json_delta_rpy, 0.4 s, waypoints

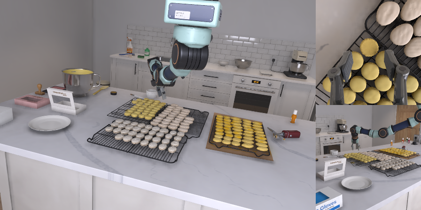R 598 241 89, 22 -26 -94, -74 -67 0, 54. Base. Camera -940 -146 562, 91 24 -32, 29 -95 9

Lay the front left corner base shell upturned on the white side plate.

{"arm": {"position": {"x": 9.7, "y": -12.6, "z": -43.6}, "rotation": {"roll": 0.1, "pitch": -0.3, "yaw": -0.4}}, "base": {"forward": -0.1, "left": 0.0, "turn_left": 0.0}}
